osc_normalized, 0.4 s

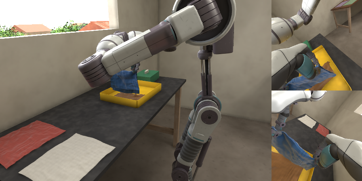R 602 -238 232, 0 0 -100, 24 97 0, 0, tips 20 48 152, 31 62 155, 7 57 152. L 412 -190 242, 0 0 -100, 25 97 0, 0, tips 23 -45 151, 29 -65 153, 7 -58 153. Base. Camera 22 1040 565, 28 -90 -35, -96 -29 -3

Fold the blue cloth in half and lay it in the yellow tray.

[-0.084, -0.251, -0.145, 0.000, 0.000, 0.000, 1.00, 0.000, 0.000, 0.000, 0.000, 0.000, 0.000, 0.000, 0.000, 0.000, -0.090, -0.257, -0.153, 0.000, 0.000, 0.000, 1.00, 0.000, 0.000, 0.000, 0.000, 0.000, 0.000, 0.000, 0.000, 0.000, 0.000, 0.000, 0.000]
